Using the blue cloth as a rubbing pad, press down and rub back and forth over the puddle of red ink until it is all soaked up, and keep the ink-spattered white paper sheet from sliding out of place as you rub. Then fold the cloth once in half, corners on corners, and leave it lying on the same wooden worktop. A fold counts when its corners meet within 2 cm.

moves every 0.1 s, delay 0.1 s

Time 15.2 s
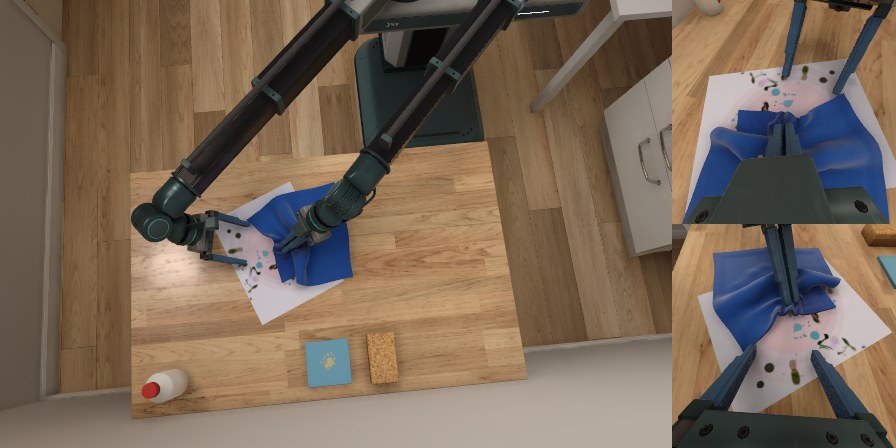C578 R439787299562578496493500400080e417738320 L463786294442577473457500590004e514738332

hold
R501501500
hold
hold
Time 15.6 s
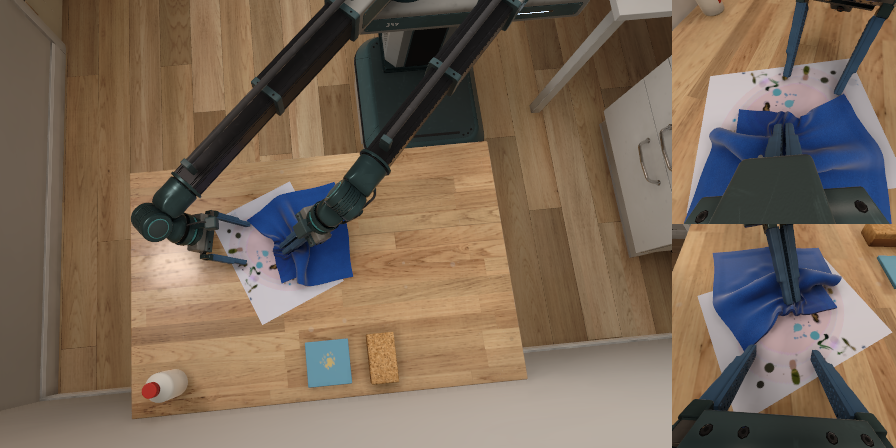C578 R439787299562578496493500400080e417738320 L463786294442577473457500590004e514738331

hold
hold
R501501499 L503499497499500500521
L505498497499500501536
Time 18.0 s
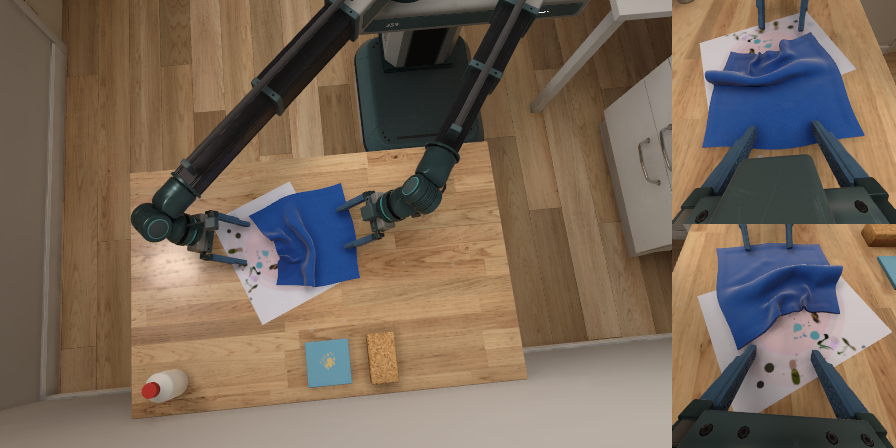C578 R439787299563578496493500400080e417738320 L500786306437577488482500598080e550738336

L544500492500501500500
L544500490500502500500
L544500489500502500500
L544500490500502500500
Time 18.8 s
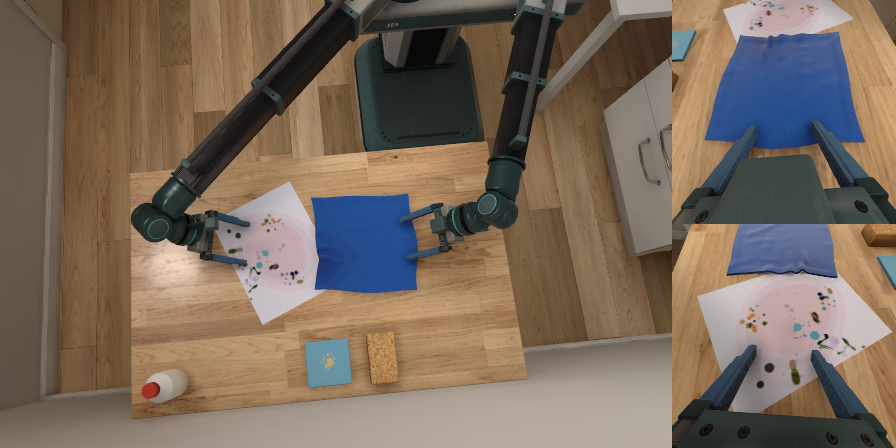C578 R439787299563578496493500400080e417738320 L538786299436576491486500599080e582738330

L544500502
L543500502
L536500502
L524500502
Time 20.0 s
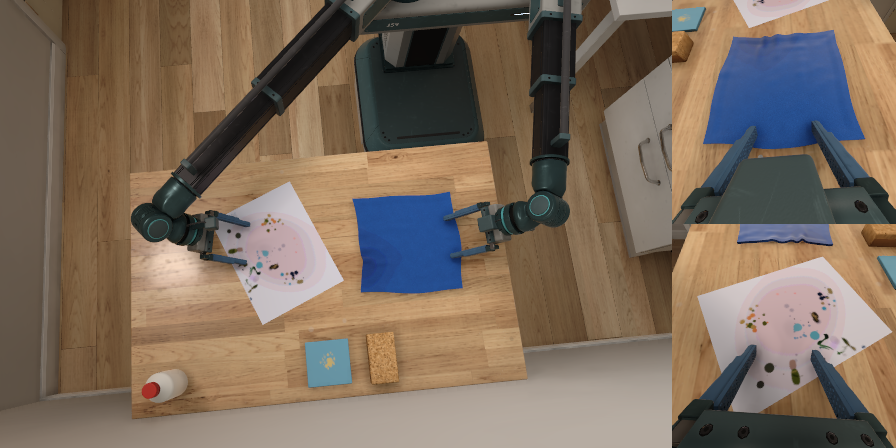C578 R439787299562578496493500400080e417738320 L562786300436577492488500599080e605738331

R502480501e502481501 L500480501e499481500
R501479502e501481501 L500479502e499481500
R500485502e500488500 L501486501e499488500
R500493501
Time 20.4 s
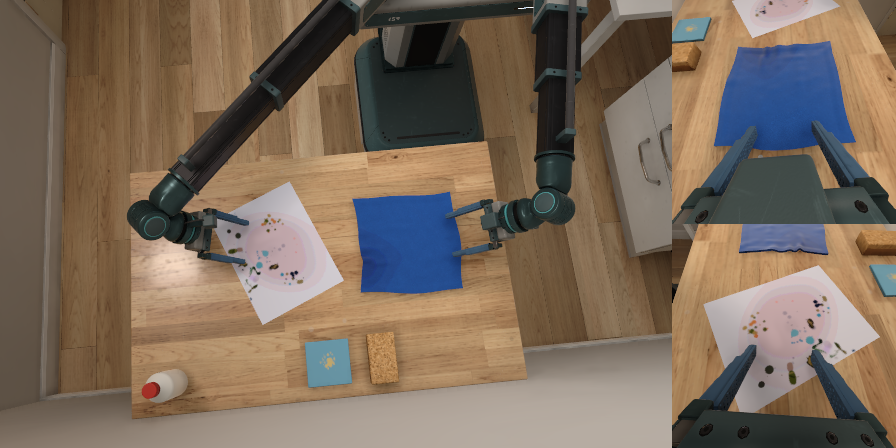C578 R439781298562579496493500400080e418732320 L562779300436577492488500599080e605732331

hold
hold
hold
R515496506500500499491 L499498508500500500492
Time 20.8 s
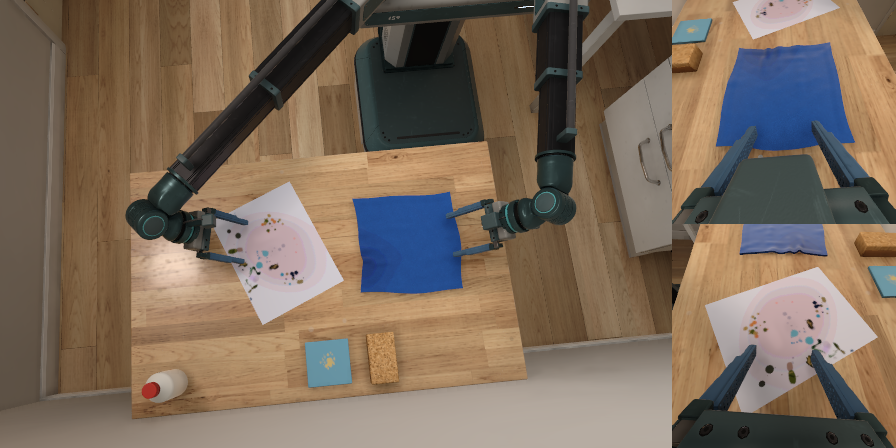C578 R439780299562578496493500400080e418731320 L562779300436577492488500599080e605731331

R531495512500500498483 L498499516500500499485
R541494516500500498500 L498499522
R545493517500499497475 L498498524500500500478
R546493517500497497500 L497498525
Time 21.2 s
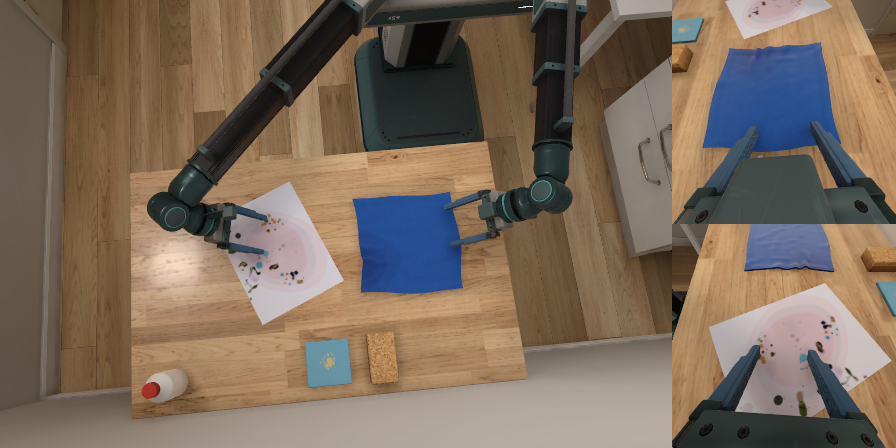C578 R453779303564577496493500400062e427731325 L561779307437577492488500599069e604731336

R548494518500497498495 L497499525500501500491
R547495518500497498500 L497499525500502499500
R547495518500496498500 L497499525500503499500
R547496518500496499500 L497499524500503500500
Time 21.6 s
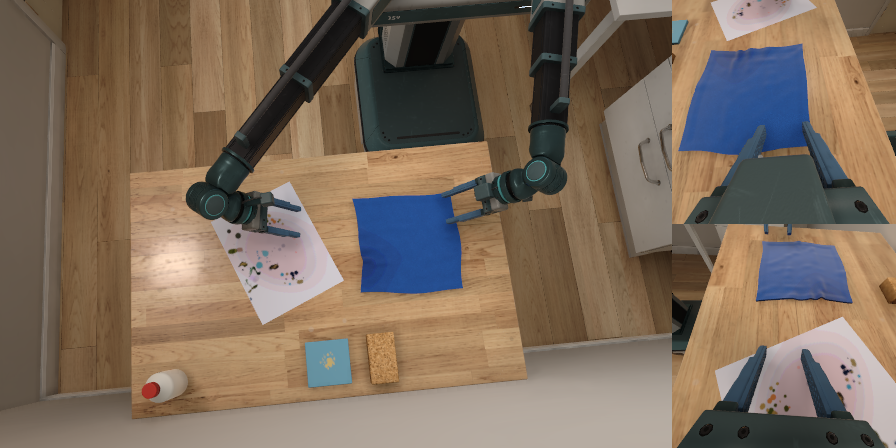C578 R474778310567574499498500400050e445731331 L559779318437578493490500599053e603731346

R546498518500497500500 L498498522500503500497
R546499518500497501500 L499498517500503500500
R546500517499497502500 L499498510
R546502517499498503500 L500498505
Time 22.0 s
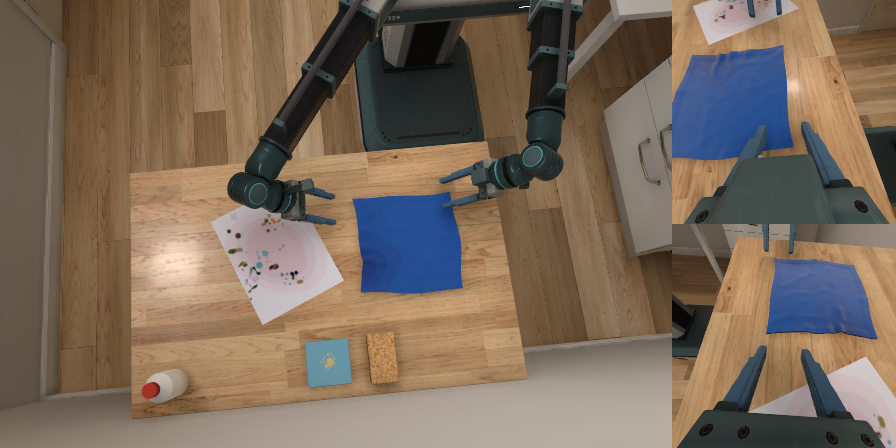C578 R494778317566575502503500400050e464730337 L558779326437578496494500600050e602731353

R544503517500498503500
R533502513500498503500
R522501508500499502500
R510499505
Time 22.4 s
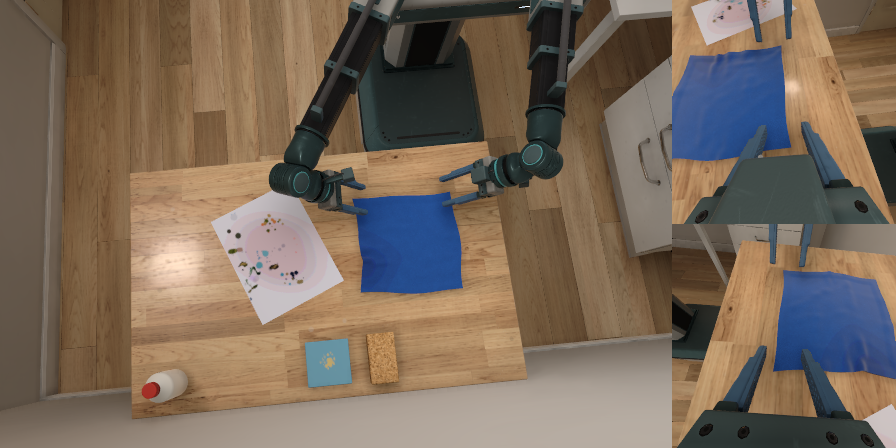C578 R511780323563578504506500400050e482730343 L558779326437578496494500600050e602730354

hold
R501498501
hold
hold
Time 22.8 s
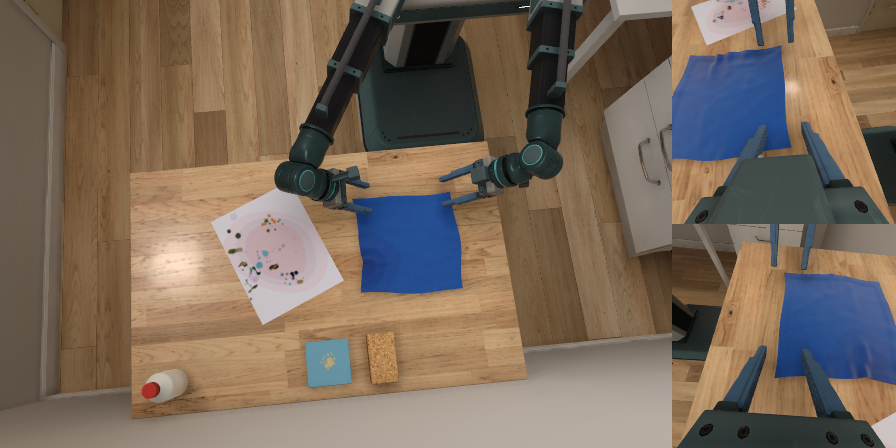C578 R513780324563578504506500400050e484730344 L558779326437578496494500600050e602730354

hold
hold
R501498502
hold
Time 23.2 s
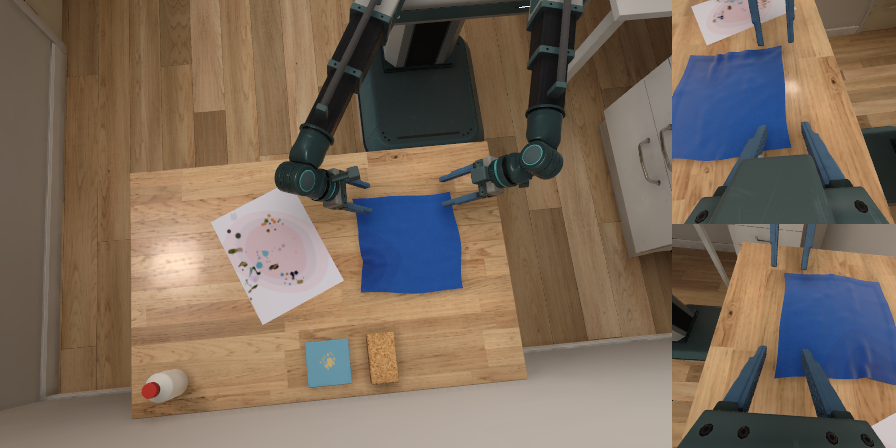C578 R513780324563578504506500400050e485731344 L558779326437578496494500600050e602731354

hold
hold
R500502501500500503478 L500502501500500497478
R499507501499500506500 L501506501501501494500
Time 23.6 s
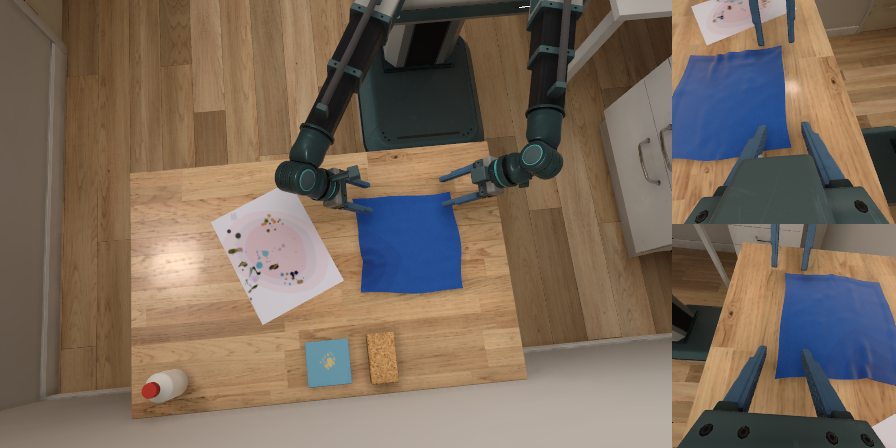C578 R513780324562578504506500400050e485731344 L558780326438578496494500600050e602731354

R499511502499501510500 L501510500501501491500
R498512503499501512500 L501512500500501489500
R498511502499501511500 L502511501500501489500
R499508502499501509500 L502508502501501491500
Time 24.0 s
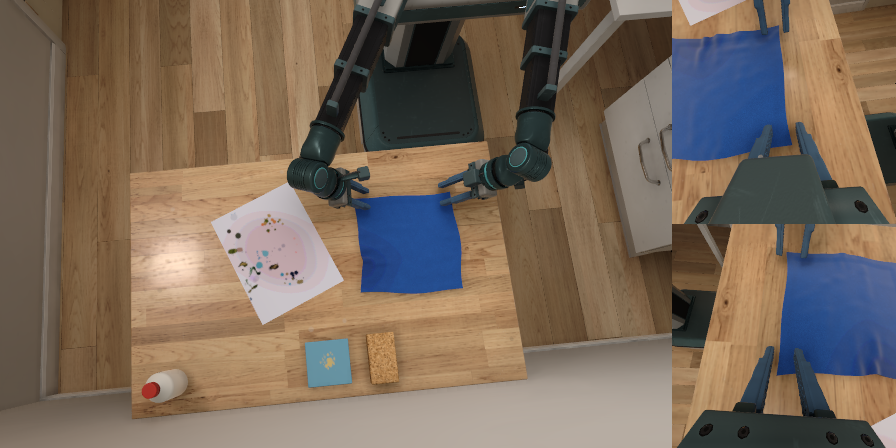C578 R512785325550586503505500400028e490731346 L558785326449586497495500600028e597731353

R499504502499501506500 L501505501501500494500
R499502501500501504489 L501502500500500496489
R500500500500500502500 L501500499
R500499498500500501491 L501499499500500499491
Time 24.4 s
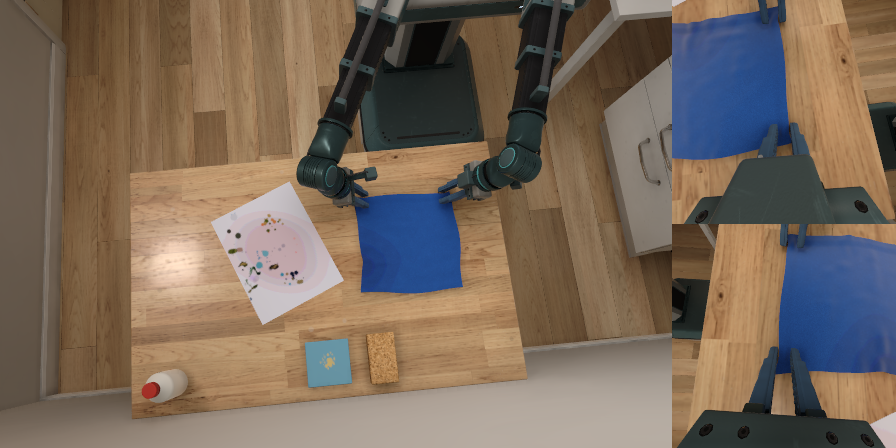C578 R511787325543590502504500400017e494730347 L559787326456590498496500600017e592730352

R500499497 L501499498
R501500497500500500495 L500499497500500500495
R501500497 L500499497
R501499497 L501499497
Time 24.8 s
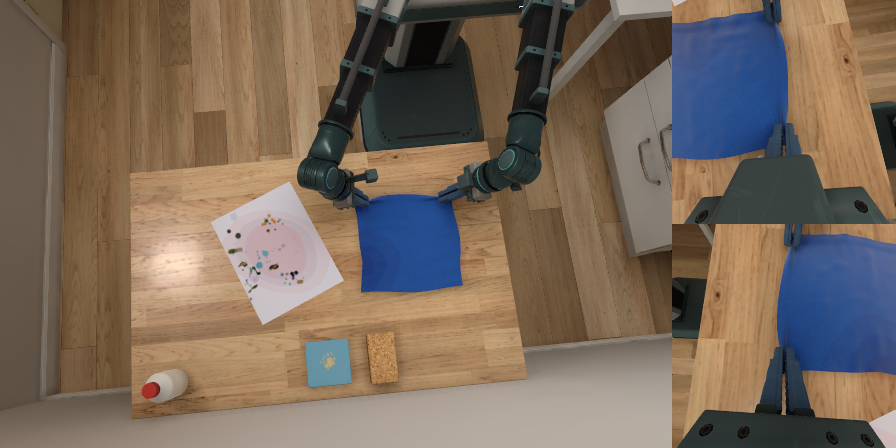C578 R511787323543590501504500400004e494730346 L559787325456590498496500600003e592730351

R501499496 L501499496
R500500496 L501499496
R500500497
hold
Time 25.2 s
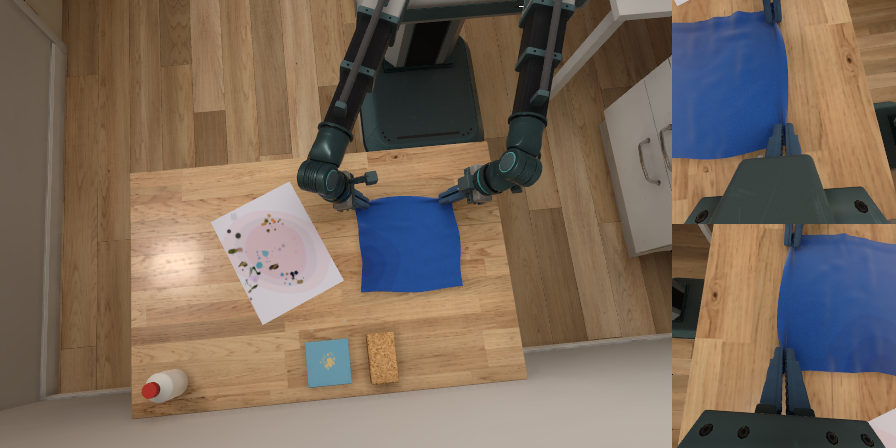C578 R511787322543590502504500400004e494730345 L559787324456590498496500600003e592730350

L500499499
hold
R500499499500500500500 L500499499500500500500
R501496499500500497500 L500496499500500503500
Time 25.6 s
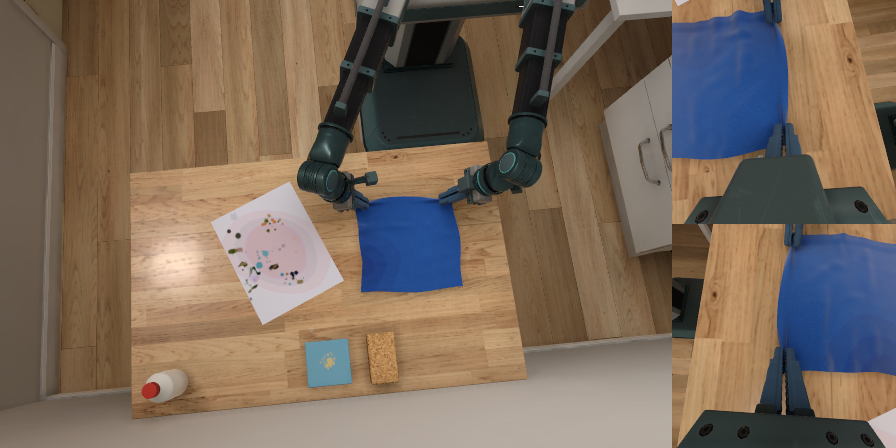C578 R511787322543590502504500400004e494730344 L559787324456590498496500600003e592730349

R501492498500500493500 L501492498499500507500
R501485496501500488500 L501485496499500512500
R501480493501500485500 L501480493499500515500
R501476489501500483500 L501477490499500517500
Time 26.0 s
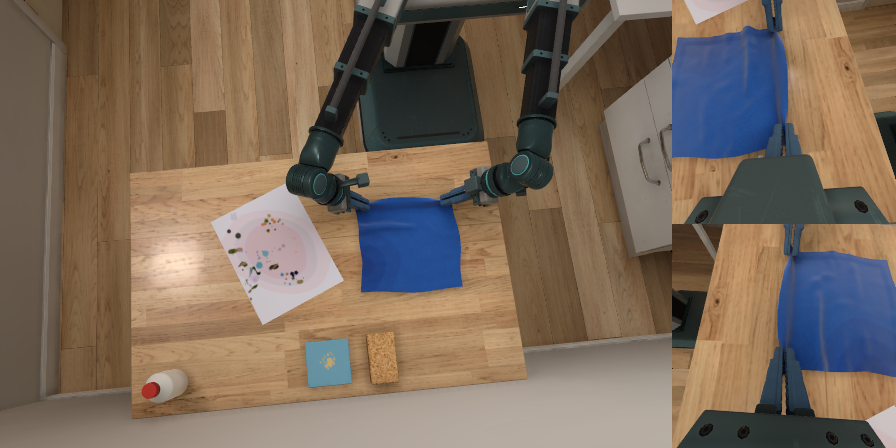C578 R512783320555584502504500400004e489731343 L559783322445583498496500600003e597731349

R502474486501500483500 L502475486499500517500
R503474478501499484500 L503474478499500516500
R504475469501499485500 L503475469499500515500
R504481461501500489500 L504481461499500511500
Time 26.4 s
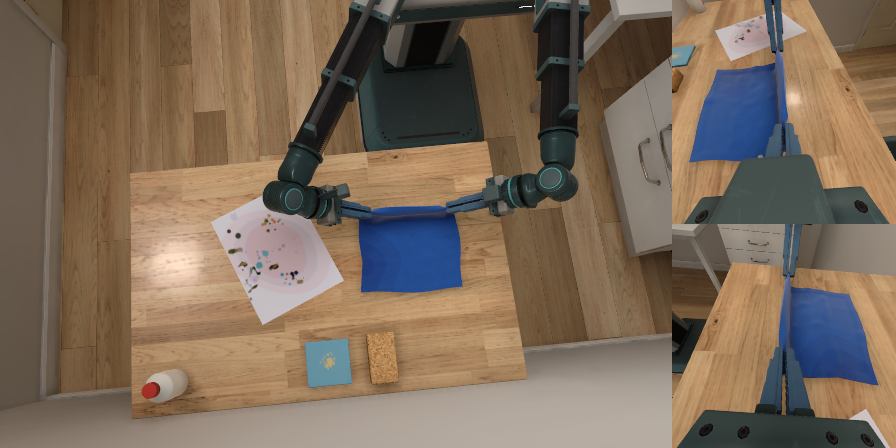C578 R512773312573568504505500400004e479730334 L560773313426568497496500600003e607730343

R504488457500500494500 L505489457500500506500
R505498456499500500500 L504498457500500500500
R505506456499500505500 L504506457500499495500
R505512460499500509500 L505512461500499492500
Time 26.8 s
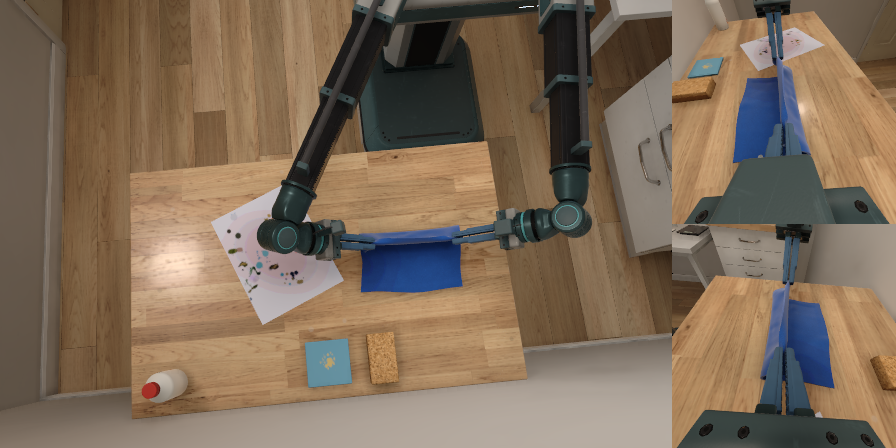C578 R514770295578563504505500400004e476730315 L561770296422562497496500600003e611730324

R505515465499500511500 L504515466500500490500
R503513474499500510500 L503514474500500490500
R502510483499500508500 L502511483500499491500
R501506491499501506500 L501506490500499494500
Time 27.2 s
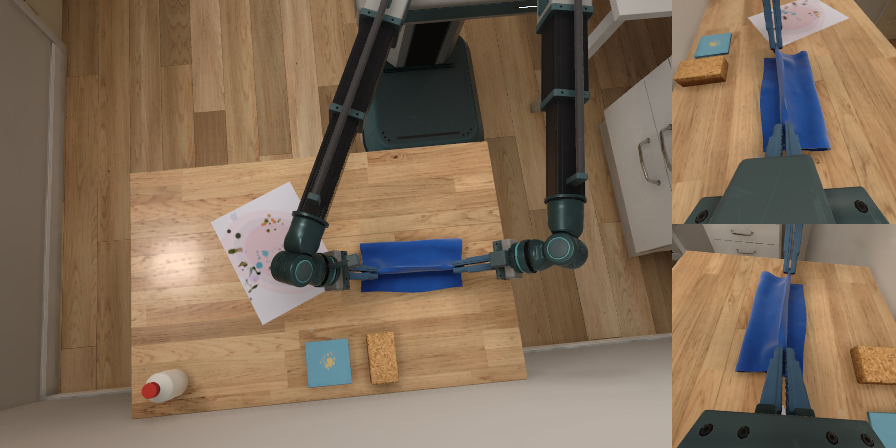C578 R515777278568574504506500400004e481730300 L562777280432574497495500600003e607730309

R501503496499501504500 L501503495500500497500
R501500499 L502500499500500498500
R501499500500500501500
hold
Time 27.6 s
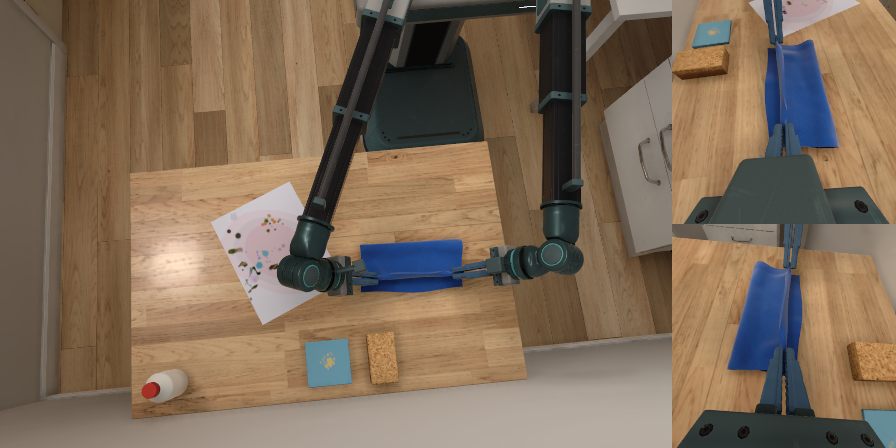C578 R515779276564577503505500400004e484730298 L562779278436577497495500600003e605730305

hold
hold
L500498501
R500498500500500500531 L500499500500500499531
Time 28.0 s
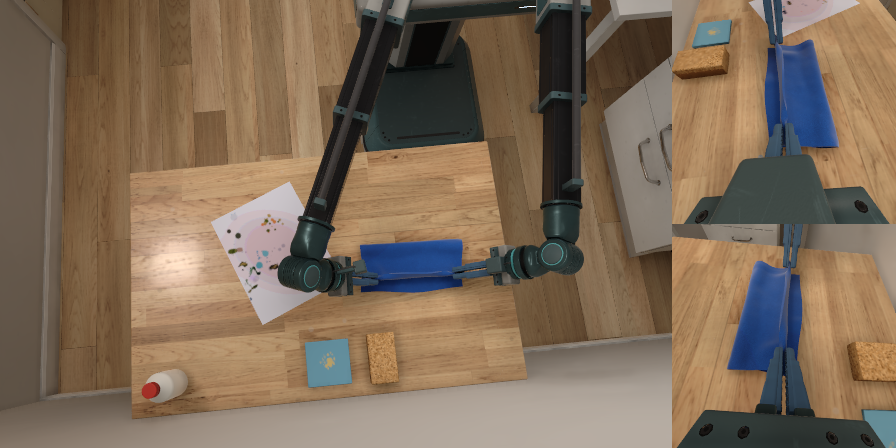C578 R515779276563577503505500400004e484730298 L562779278436577496495500600003e605730306

R500500499500500502500 L500500499
R501500498 L501500498500500499500
R501498498 L501499498
R501496497500500499500 L501497498
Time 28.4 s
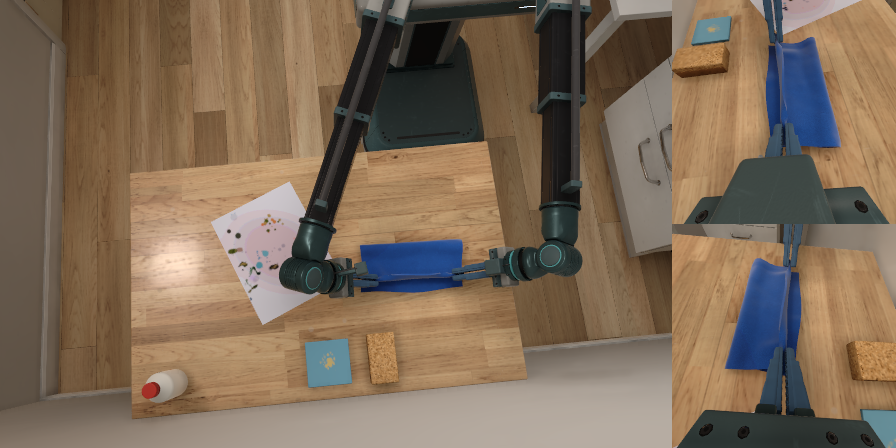C578 R515780275562578503505500400008e485730297 L562780277437578497495500600010e604730305

R501494498500500498500 L501494498500500502500
R496489500500500494507 L506489500500500506504
R487482504500500490500 L514483505499500510500
R483479515500500488513 L516479517499500512513
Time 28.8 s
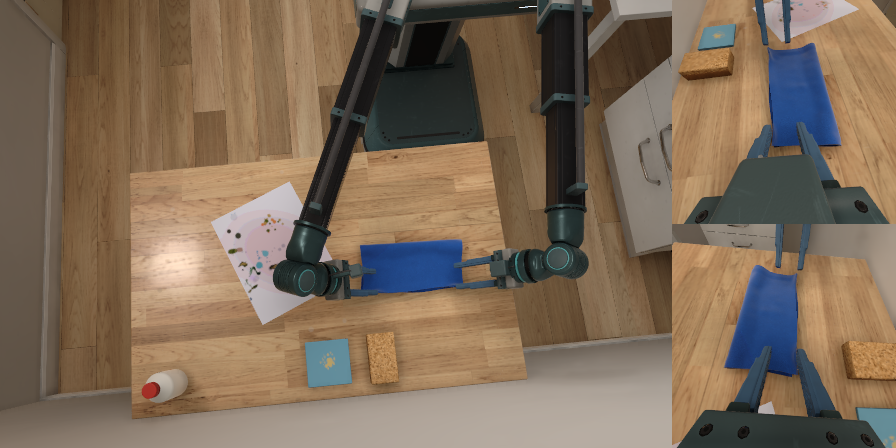C578 R514777274568574503505500400036e482730296 L564777276432574497495500600036e607730304

R485478531500500488500 L511478532499500512500
R489479542499501489513 L506480543499500511513
R491483545498501492500 L504483546499500508500
R492488547497501494509 L503487547500500506509
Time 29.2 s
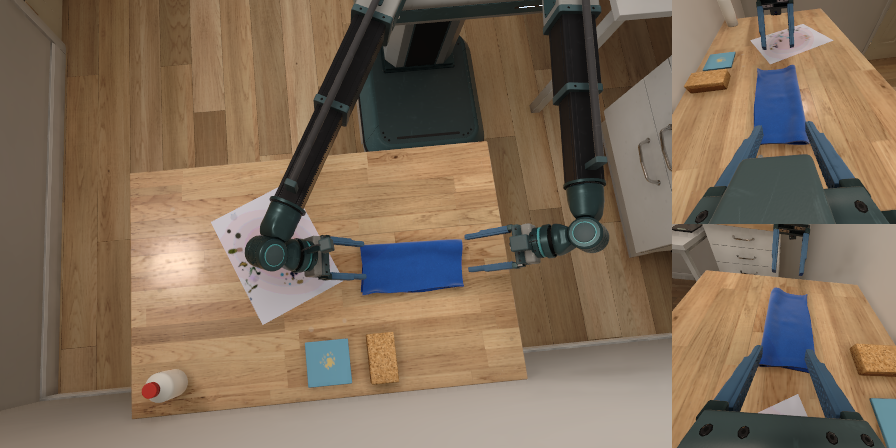C578 R507769288579561502504498400062e470730307 L569769290421561496495500600062e618730316

R492491546496502496500 L503490546500501505500
R492492545496502497507 L503492546500501504507
R493493544495502498500 L502493545500500503500
R495495538495502499500 L501495539
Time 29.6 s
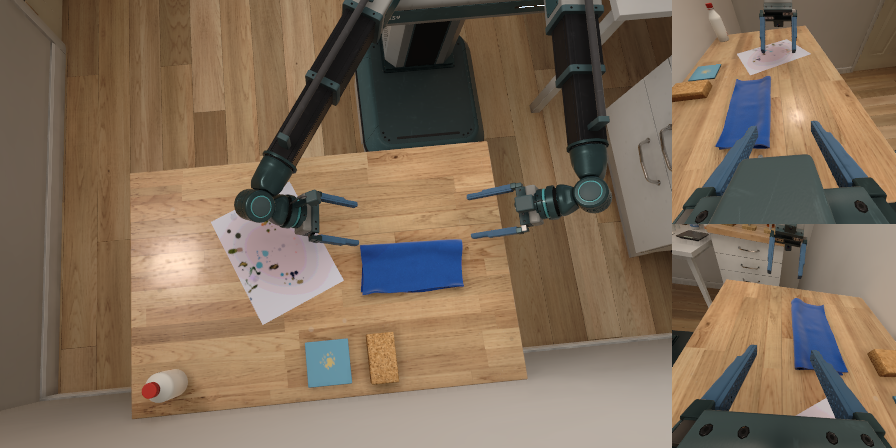C578 R505766305582557497501493400078e466730330 L570766308418556496495500600078e621730336

R497496527497502499500 L501497527
R498497514498501500500 L501498515
R500498505499500500500 L501499506
hold
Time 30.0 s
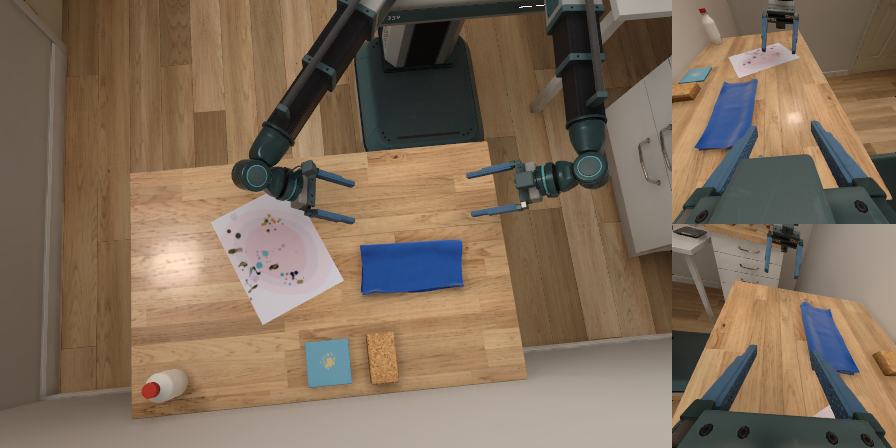C578 R503765318583555491498487401078e465730344 L570765321417555496495500600078e622730349

hold
hold
hold
hold
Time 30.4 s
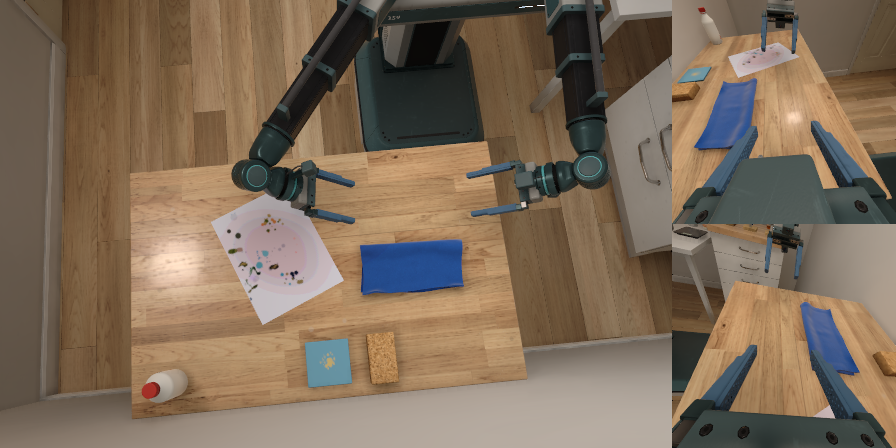C578 R503765318583555491498487401078e465730344 L570765321417555496495500600078e622730349

L500498502
hold
L501498502
hold
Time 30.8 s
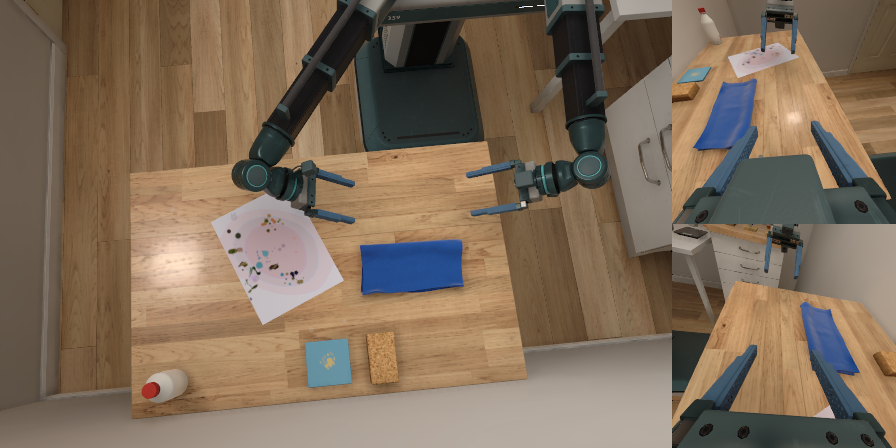C578 R503765318583555491498487401078e465730344 L570765321417555496495500600078e622730349

hold
L500498501
hold
hold
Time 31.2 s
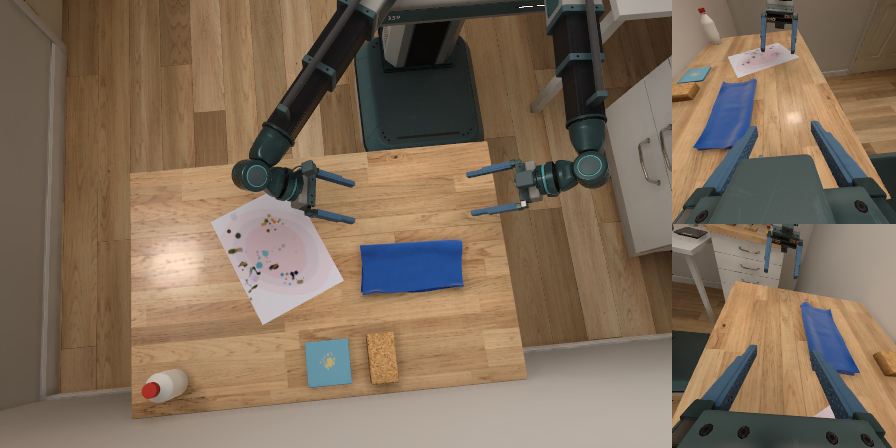C578 R503765318583555491498487401078e465730344 L570765321417555496495500600078e622730349

hold
hold
hold
hold
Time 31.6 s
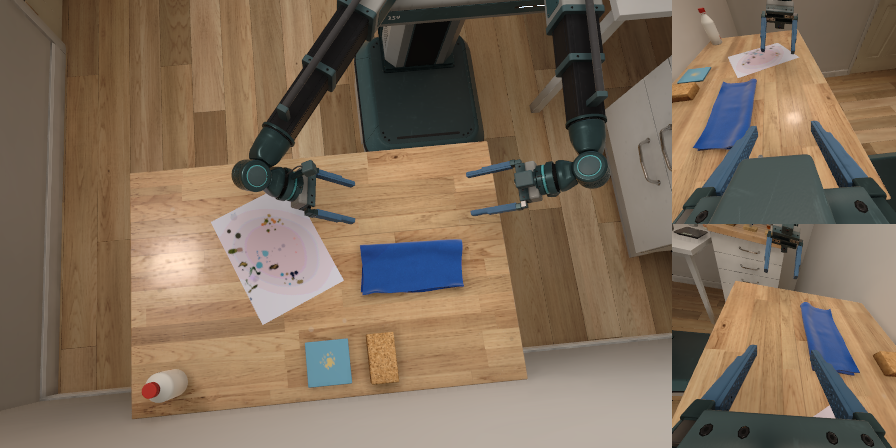C578 R503765317583555491498487401078e465730344 L570765321417555496495500600078e622730349

hold
hold
hold
hold
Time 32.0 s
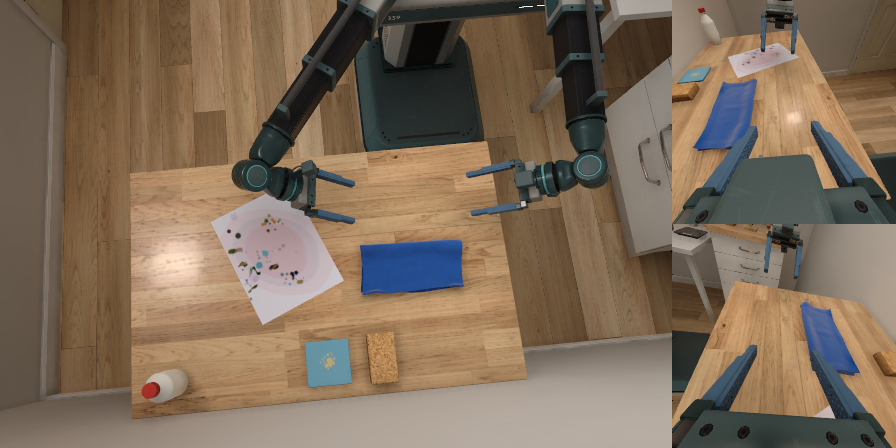C578 R503765317583555491498487401078e465730344 L570765321417555496495500600078e622730349

hold
hold
hold
hold
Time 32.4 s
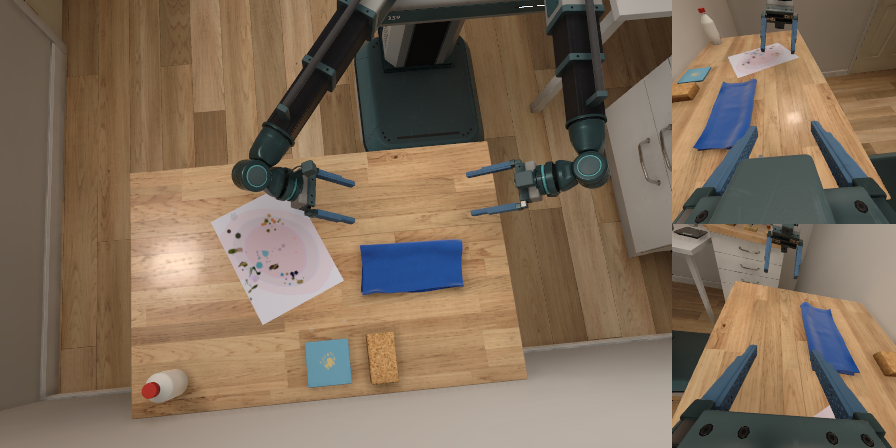C578 R503765317583555491498487401078e465730344 L570765321417555496495500600078e622730349

done
